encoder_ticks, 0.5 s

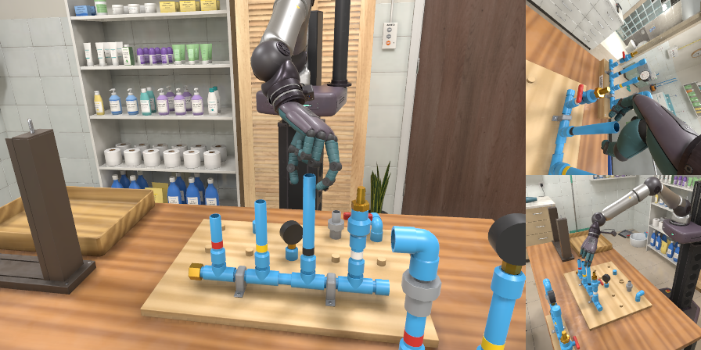R joints -20 61 -14 55 -122 -40 82, 753 249 1000, 31 -7 -95, 32 95 4, 44, tips 14 18 124, 24 76 125, 6 77 125, -10 41 63, -22 40 57. Torso joints 755. Base. Camera 1358 402 1243, -87 -35 -35, -36 93 -3
1816,2738,1887,2671,660,1589,2980,44,14,18,124,24,76,125,6,77,125,-10,41,63,-22,40,57,755,0,0,2048

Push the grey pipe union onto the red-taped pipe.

1807,2657,1904,2787,673,1596,2908,43,14,18,124,23,76,125,6,77,125,-10,40,66,-22,39,59,755,0,0,2048
